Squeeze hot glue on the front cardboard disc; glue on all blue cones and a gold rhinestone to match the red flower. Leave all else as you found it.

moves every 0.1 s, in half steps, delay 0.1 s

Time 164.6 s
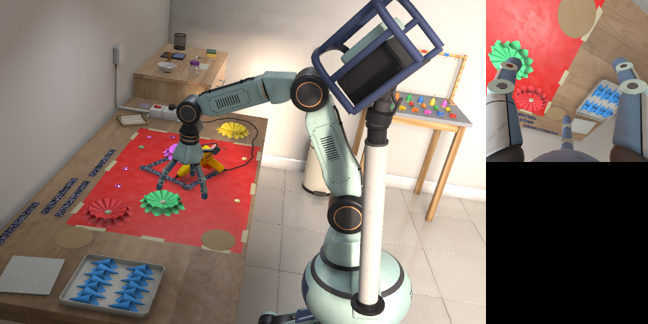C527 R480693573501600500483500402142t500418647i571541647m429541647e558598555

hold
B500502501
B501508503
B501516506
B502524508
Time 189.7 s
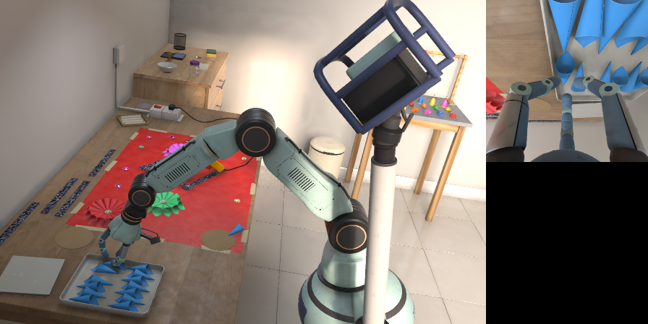C527 R432733527472596502445486418033t500474646i521512646m479512646e520625525

R447500477497500471500
R465506486498500482500
R485508494
hold
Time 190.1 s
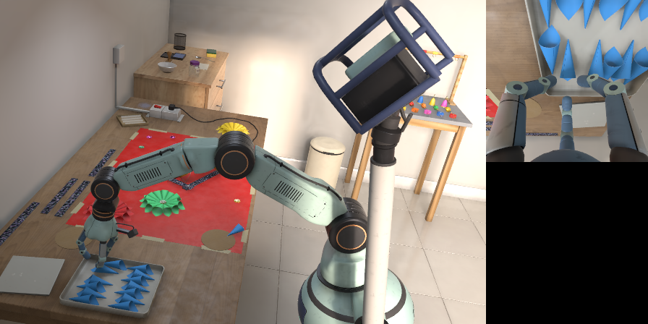C527 R423733523490599501443495418038t500473646i523514646m477513647e511640523

hold
R498500499500500500500
hold
R500500500
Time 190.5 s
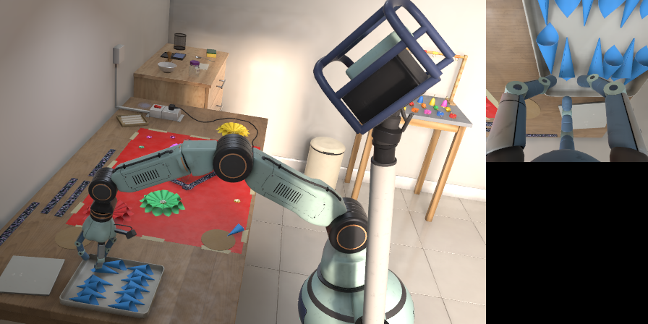C527 R423733523489599501443495418038t500473646i523514646m477513647e511640523

R502502501
R500510500500502500500
R498520499
R498524499
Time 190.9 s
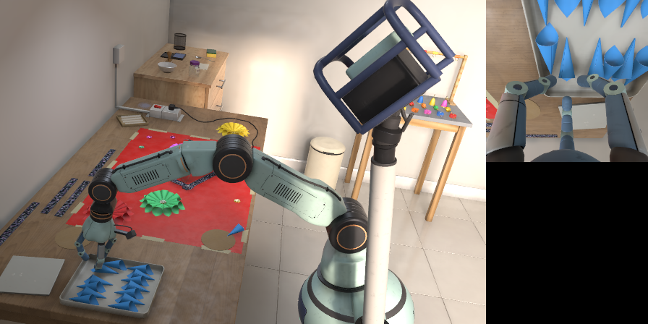C527 R423735523489599501442495419038t500473646i523514646m477513647e511641523

R500522500
R500516500
R500508500
hold
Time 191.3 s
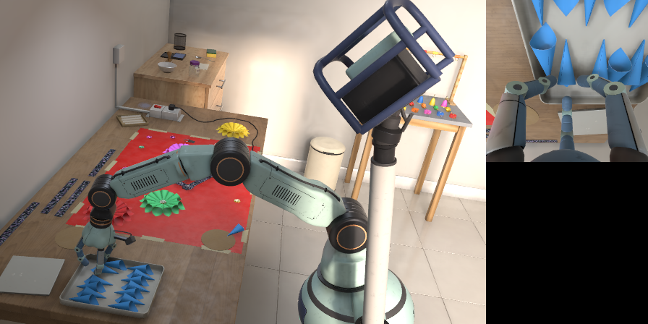C527 R423739523490599501442495419038t500473646i523514646m477513647e510643523

hold
R500500500
hold
Rt500502501i499499500
Rt500502500i497498499
Rt500502500
Rt500502500i497498499
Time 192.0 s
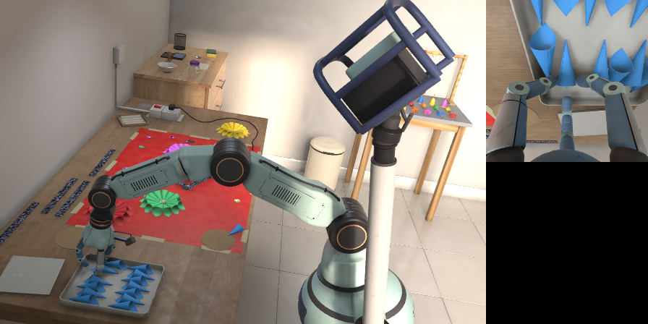C527 R423739523489599501442495419035t500475646i521512646m477513647e510643523

Rt500502500i497498499
Rt500502500i497498499
Rt500502500i497498498
Rt500502500i497498499
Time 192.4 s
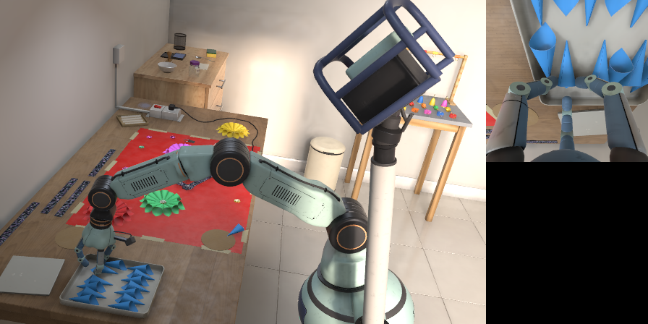C527 R423739523489599501442495419033t500476647i519511645m477513647e510643523

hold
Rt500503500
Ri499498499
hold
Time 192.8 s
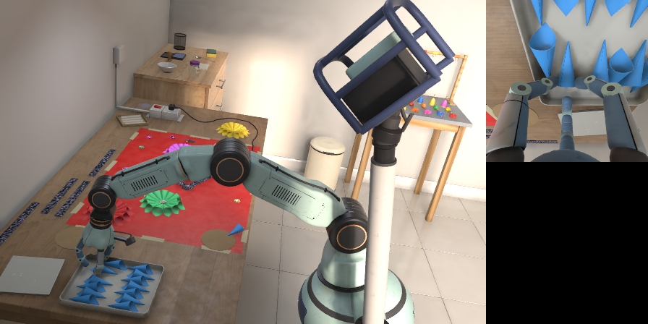C527 R423739523489599501442495419032t500476647i518511645m477513647e510643523

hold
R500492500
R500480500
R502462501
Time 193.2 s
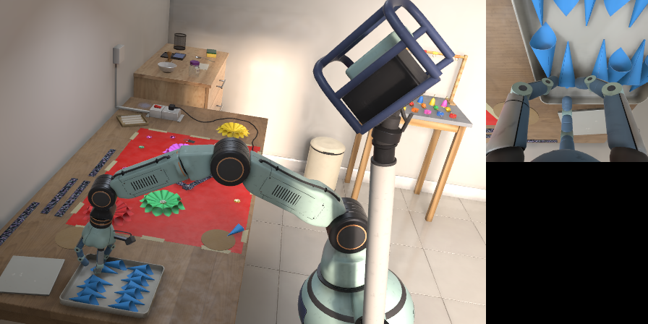C527 R423737523489599501442495419032t500477648i519512645m477513647e510642523

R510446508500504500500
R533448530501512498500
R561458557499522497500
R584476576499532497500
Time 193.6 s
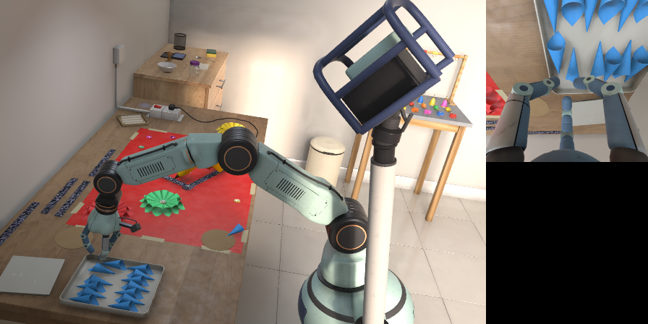C527 R430727530490599502435495424029t500479647i518510644m477513647e517630526

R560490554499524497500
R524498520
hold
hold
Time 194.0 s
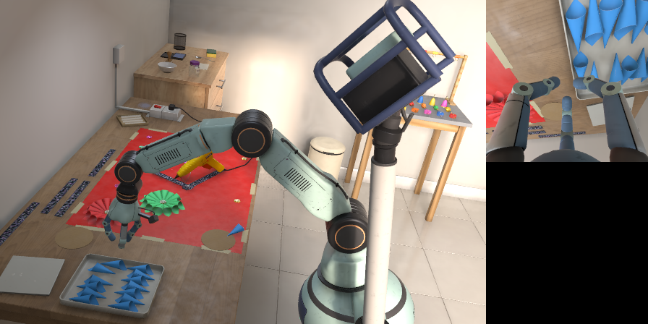C527 R438725536491600502427495432029t500479647i518510644m477513647e522624529

hold
R497500492499498502500t500506500i497499503m507496500
R491498479500496504500i494497503m510494500
R482498448501488509500t500506499i494497502m510494500
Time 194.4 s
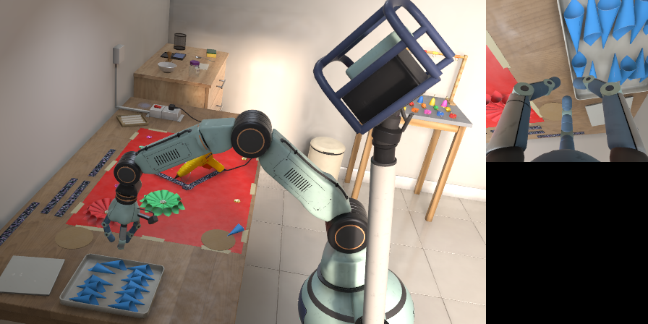C527 R437725534490599502428494431022t500483647i516509646m481511647e522624528

R472500418500476515500t500504499i496498500m505497499
R465504398502466522500t500501500m502499500
R462508390504462527500t500504499i495498498m504498498
R468522403503468525500t500501500i499500500m502499500
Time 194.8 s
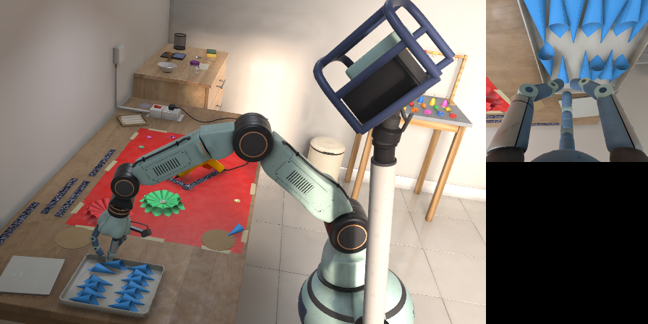C527 R429726514474597500448486416013t500486647i512507646m487508646e522623520

R476534430503478519500t500503498i496498498m504498498
R488530465502488512500t500500501i501500501m501500501
R496520490m500500501
Rt500499501i502501501
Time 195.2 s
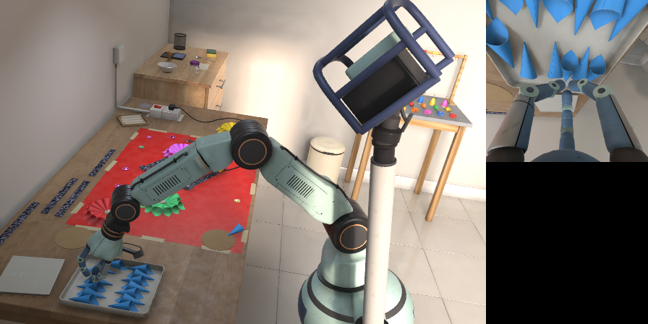C527 R426732504466594498458483411009t500488647i510506646m489507646e520626516

hold
R500500500
hold
R500500500500502500500
R494502498500516500500
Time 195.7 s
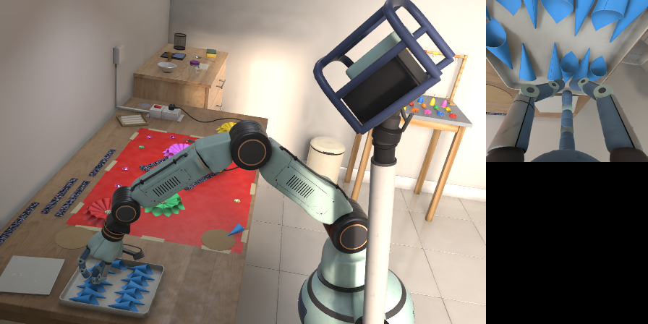C527 R426732504466594498458483411010t500487647i511507646m489507647e520626516

R491506496500528500500
R493514497500520500500
R498520499
R506514500
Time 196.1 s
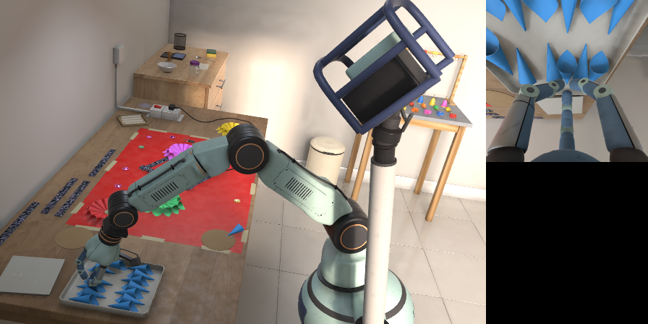C527 R425735504466594503446483417010t500487647i511507646m489507647e518629514

R513504499
R518500498
R522500498
R524500499
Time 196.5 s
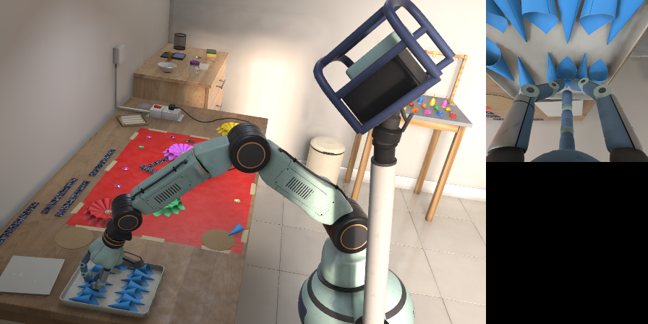C527 R428736503466594503446483417010t500487647i511507646m489507647e520626514

R522500498
R518500498
R513500499
hold
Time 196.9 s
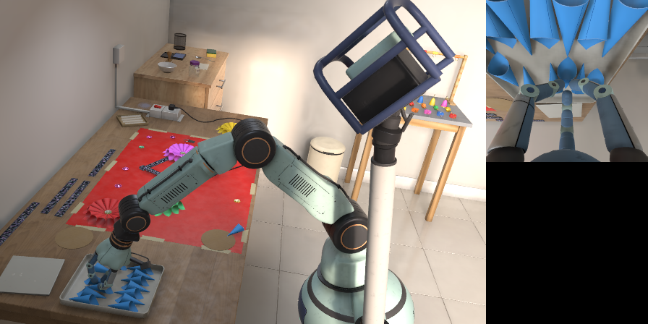C527 R432736503466594503446483417010t500487647i511507646m489507647e522624514

hold
hold
R500492500t500488500i511506500m490506500
R498484506498502499500t500486500i512507500m488507500
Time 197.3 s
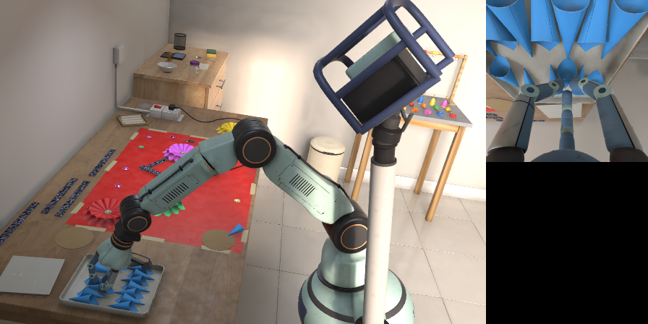C527 R433735503466594503446483417013t500485647i512507646m487507647e522623514

R481480538498504495500
R463484571500506489500
R456492584498508488500
R461498577500508489500
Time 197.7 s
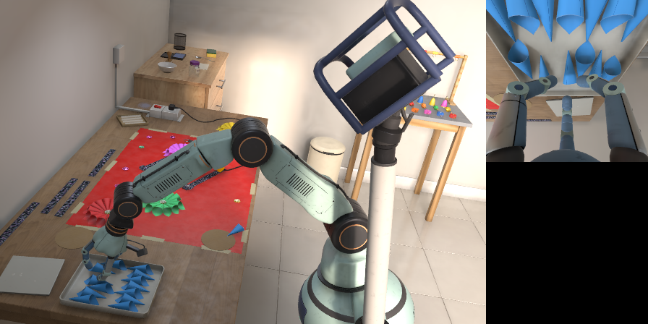C527 R426732516472596503442485420037t500473647i523513646m477514647e519627520

R476502551500504494500
R488504525
R494504509
hold
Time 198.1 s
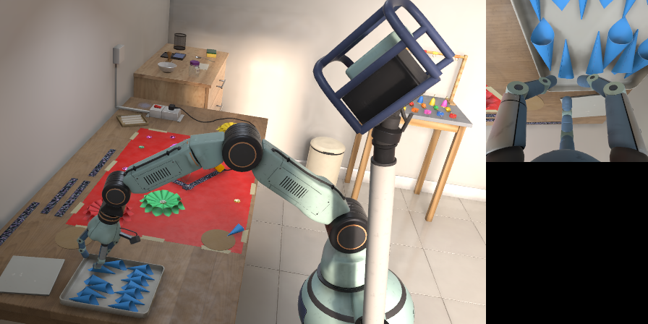C527 R423732523475597503440487421038t500473647i523514646m477514647e516632523

R500500500
hold
hold
R493502501500502500500
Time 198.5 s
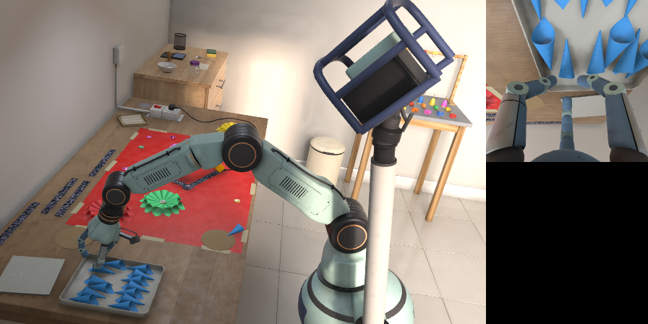C527 R423732523475597503440487421038t500473647i523514646m477514647e516631523

R488506504
R492514503
R497520501
R500524500
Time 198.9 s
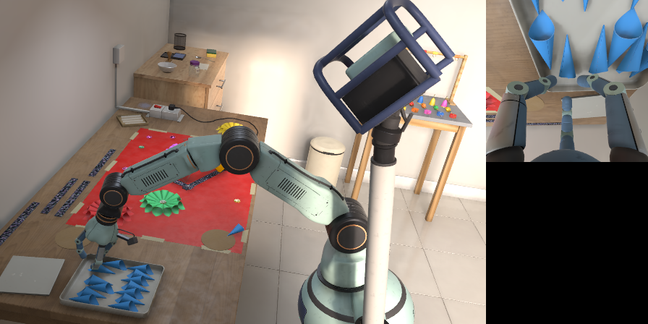C527 R421735524475597504439487422038t500473647i523514646m477514647e514634523

R500522500
R500516500
R500508500
hold
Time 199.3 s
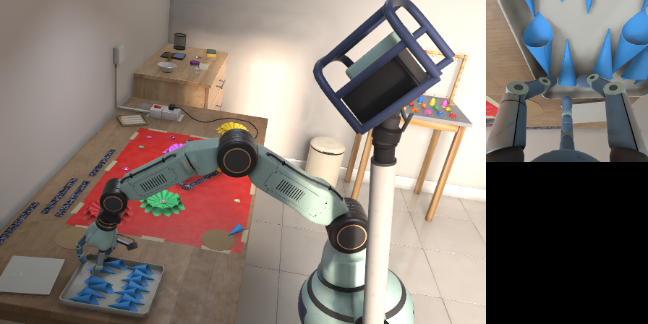C527 R421739524475597504439487422038t500473647i523514646m477514647e513636523

hold
Rt500502501i499499501
Rt500502500i497498499
Rt500502500
Rt500503500i497498499
Ri497498499
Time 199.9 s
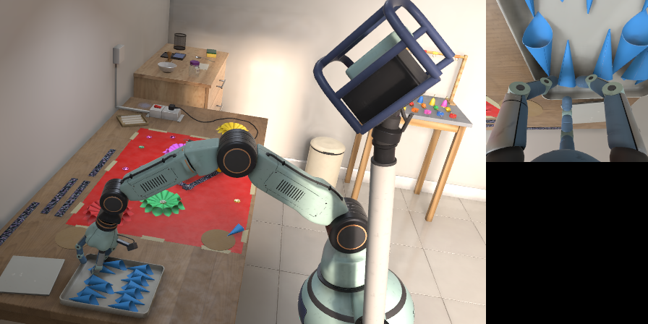C527 R421739524475597504439487422034t500475647i521512646m477514647e513636523

Ri497498499
Rt500502500i497498499
hold
Rt500503500
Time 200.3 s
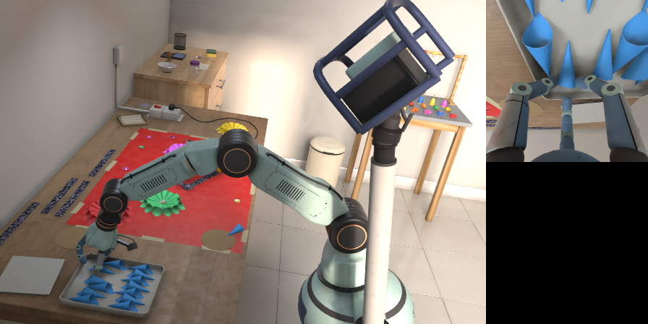C527 R421739524475597504439487422033t500476648i519512646m477514647e513636523

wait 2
Ri498497499
hold
R500492500
R500480500
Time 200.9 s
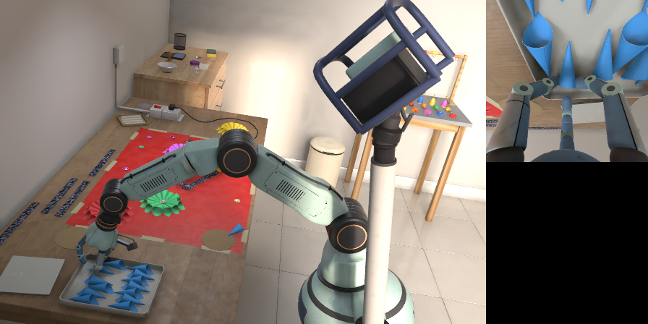C527 R421739524475597504439487422032t500477648i519512646m477514647e514636523

R504462501502502501500
R510448506500504500500
R536450529498512499500
R565460558499522497500
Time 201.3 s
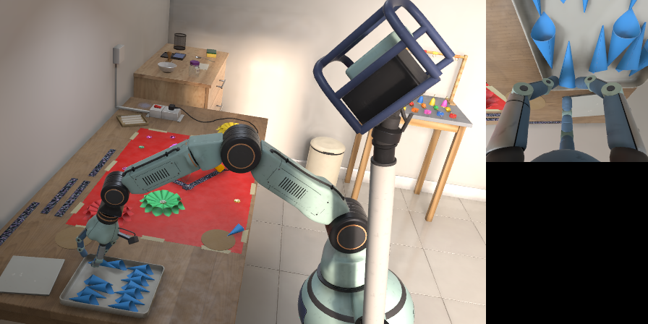C527 R423730525474597504437487423032t500477648i519512646m477514647e518628524

R592476582497532497500
R609490595498540495500
R613498599498546495500
R613502599500550496500
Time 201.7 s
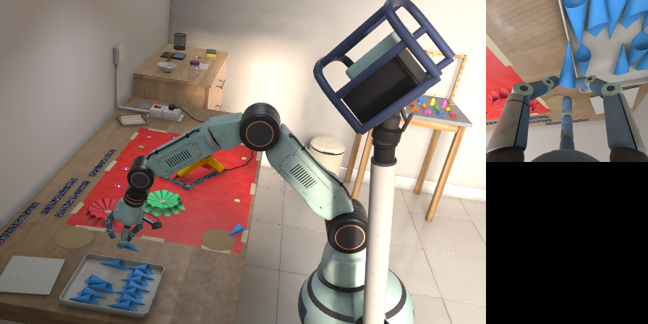C527 R444725543478597509419487442032t500477648i519512646m477514647e531614531

R616502602500554496500
R616500604500556496500
R613500601501554496500
R616502602503554499500
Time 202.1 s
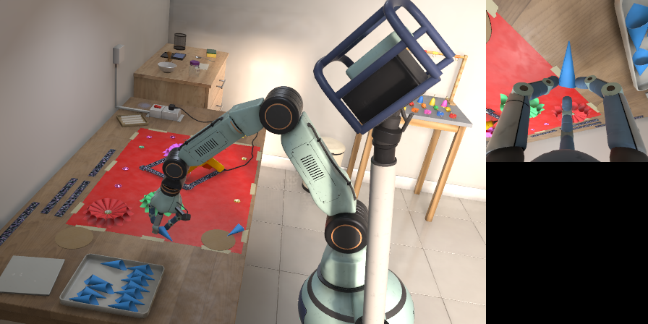C527 R469725565485598515403488479032t500477648i519512646m477514647e543605536

R615502602504552500500
R615502602504550500500
R610506598504546500500
R602514590504540500500
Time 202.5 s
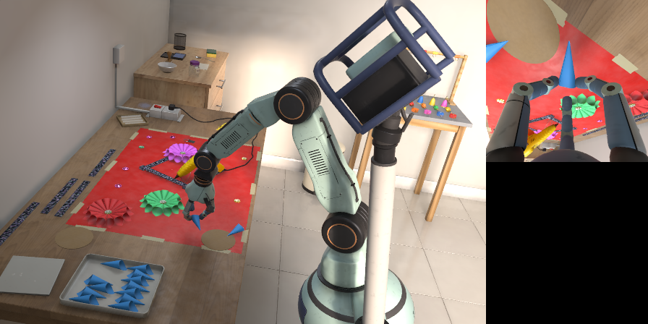C527 R495726587491597522402487517032t500477648i519512646m477514647e551601541

R571536565504530500500
R542554540504522500500
R517546517502512501500
R504526506
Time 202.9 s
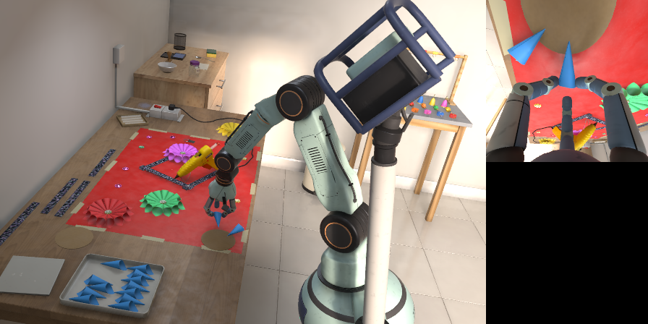C527 R509734599496597525408486536032t500477648i519512646m477514647e549604547

hold
R500504500
hold
hold
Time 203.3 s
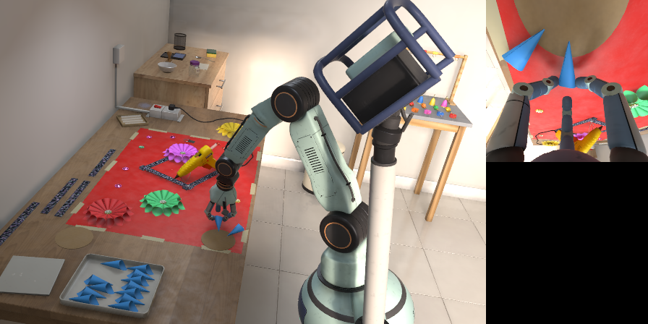C527 R509736600495597525408486537032t500477648i519512646m477514647e548604548

R497506501
R497514501500502500500
R500514500
R500512500
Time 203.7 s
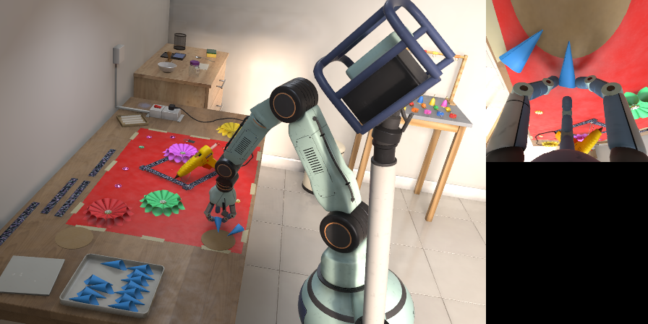C527 R509738600496597526408486537032t500477648i519512646m477514647e547606549

hold
hold
hold
Ri498498499
Rt500501500i499499500
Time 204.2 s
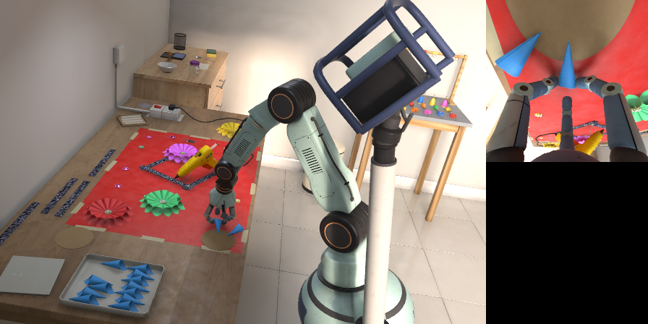C527 R509739600496597526408486537032t500477648i519512646m477514647e546606549

Rt500499500i501501500m499501500
Rt500496500i503502500m497502500
R500492500t500496500i504502500m498501500
R500482500m501500500
R500466500t500497499i501500500m502499500
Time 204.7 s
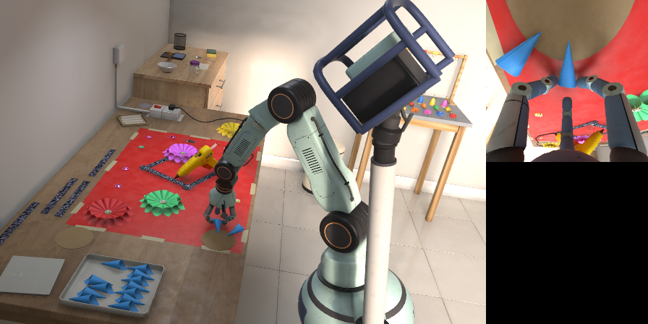C527 R509738600496597526408486537038t500474648i522514646m475515647e547605549

R495454496501498498500t500499499i501499501
R479450477499492497500m501499500
R456456453497484497500t500501499
R434470428496474494500
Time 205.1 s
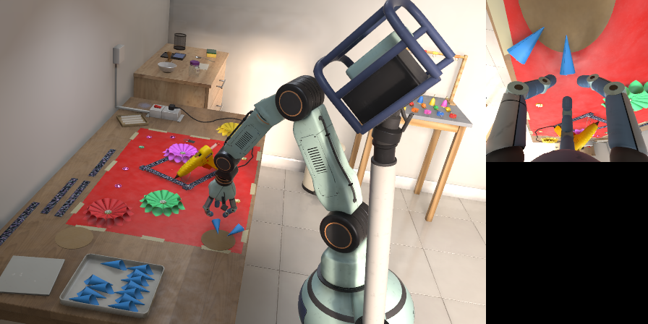C527 R506728596496597525407487534038t500472647i523513647m477514647e552601543

R416486413496466494500
R404496401494458493500
R401502396493454491500
R402502394492450493500
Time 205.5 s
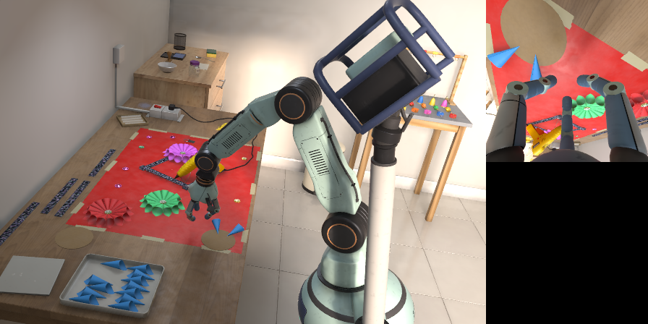C527 R487725577495598521401493507038t500473647i523513647m477514647e545603537

R400502395493448495500
R401500396493446495500
R401502396493446495500
R401502396493446497500
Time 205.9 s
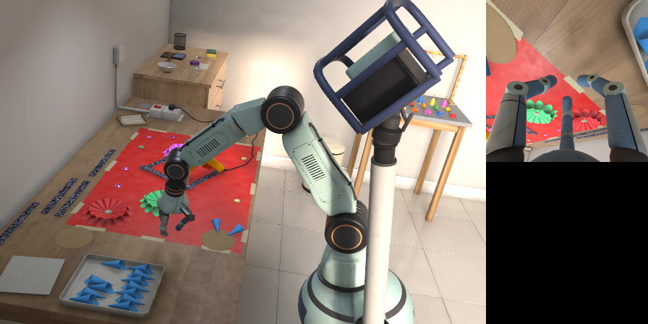C527 R465725554493599514405498469038t500473647i523513647m477514647e535610531

R403502399493448497500
R403500399494450500500
R400502395494452500500
R404504400496456500500
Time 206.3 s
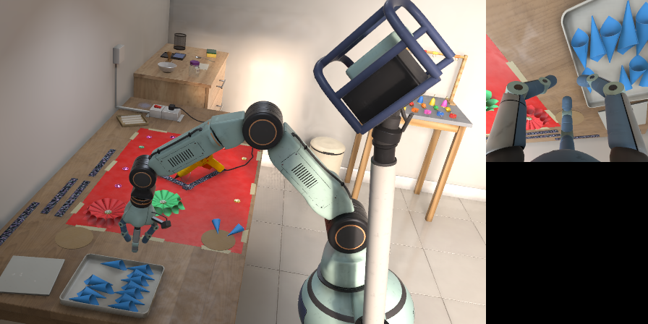C527 R444725531492599506424498435038t500473647i523513647m477514647e523622524

R411510409497462503500
R430526427497470503500
R450540448497480503500
R474534474497490503500
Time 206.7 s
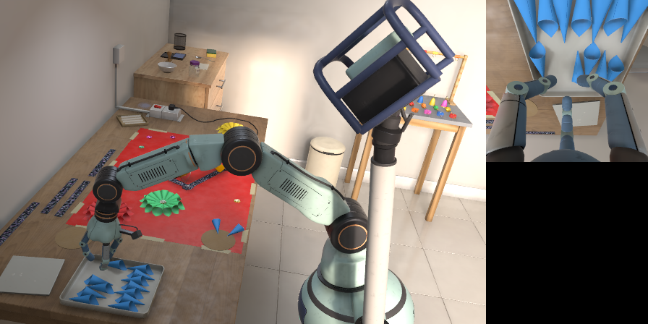C527 R426730513491600502444496418038t500473647i523513647m477514647e513638518

R491520494499496502500
R499508502
hold
hold
